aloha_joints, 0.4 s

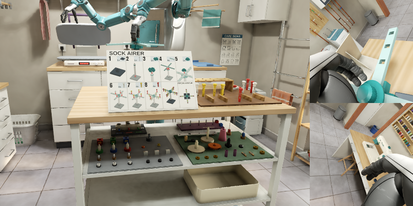R joints 21 68 26 97 70 -99 -3, 389 -552 1311, 0 0 -100, 100 0 0, 96, tips 15 -12 123, 21 106 124, 4 106 125. L joints 117 33 -120 124 64 -79 117, 434 155 1197, 0 -1 -100, -93 -37 1, 48, tips 15 -15 124, 24 -78 126, 6 -78 126. Torso joints 499. Base. Camera 1560 1115 1208, -78 -56 -27, -59 81 2
[2.035, 0.578, -2.088, 2.173, 1.115, -1.385, 2.041, 0.50, 0.015, -0.015, 0.124, 0.024, -0.078, 0.126, 0.006, -0.078, 0.126, 0.358, 1.191, 0.458, 1.692, 1.222, -1.730, -0.052, 1.00, 0.015, -0.012, 0.123, 0.021, 0.106, 0.124, 0.004, 0.106, 0.125, 0.499, 0.000, 0.000, 0.000]

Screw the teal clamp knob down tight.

[1.964, 0.308, -2.038, 1.814, 1.557, -1.739, 2.675, 0.45, 0.015, -0.020, 0.124, 0.024, -0.074, 0.126, 0.006, -0.074, 0.125, 0.357, 1.189, 0.460, 1.693, 1.222, -1.730, -0.052, 1.00, 0.015, -0.012, 0.123, 0.021, 0.106, 0.124, 0.004, 0.106, 0.125, 0.500, 0.000, 0.000, 0.000]
